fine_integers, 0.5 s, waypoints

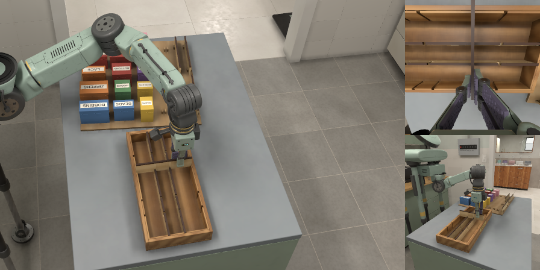R 698 -262 956, 0 0 -100, 0 100 0, 4. Base. Camera 462 -1129 2136, 21 61 -76, 97 -23 8
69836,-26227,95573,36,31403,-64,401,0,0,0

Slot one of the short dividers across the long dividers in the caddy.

69836,-26227,94173,36,31410,-66,1,-18,42,4
